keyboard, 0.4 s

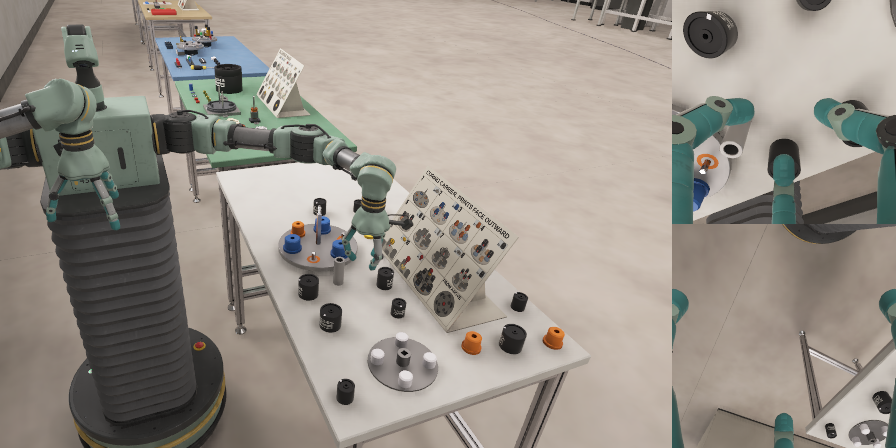R -497 545 917, 0 100 0, 93 0 37, 142, tips 0 -82 147, 71 41 147, -71 41 147. L 116 719 1032, -2 100 0, 37 1 -93, 52, tips 0 34 146, 29 -17 147, -29 -17 146. Base. Camera 866, 3 52 86, 100 -5 0

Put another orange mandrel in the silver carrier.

R> w1 L> d3 f1 s4 x1
